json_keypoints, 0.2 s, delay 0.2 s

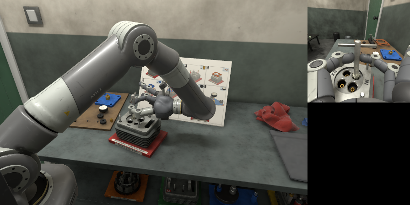R 491 -221 159, 23 97 -7, 97 -23 0, 10, tips 0 -22 158, 30 121 161, 0 11 160, -30 125 157. Base. Camera -267 -322 622, 86 1 -52, 1 -100 0
{"arm": {"points": [463.9, -337.3, 168.0, 476.7, -217.4, 159.3, 505.8, -224.2, 159.4], "thumb": [0.0, -21.8, 157.6], "index": [30.3, 120.5, 160.7], "middle": [0.0, 11.4, 159.6], "ring": [-30.3, 124.6, 157.0]}, "base": [0.0, 0.0, 0.000]}

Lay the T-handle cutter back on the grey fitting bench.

{"arm": {"points": [463.9, -336.7, 182.8, 481.5, -217.9, 174.1, 501.0, -222.5, 174.1], "thumb": [0.0, 2.5, 143.4], "index": [30.3, 110.5, 168.1], "middle": [0.0, -21.6, 133.2], "ring": [-30.3, 112.0, 166.9]}}
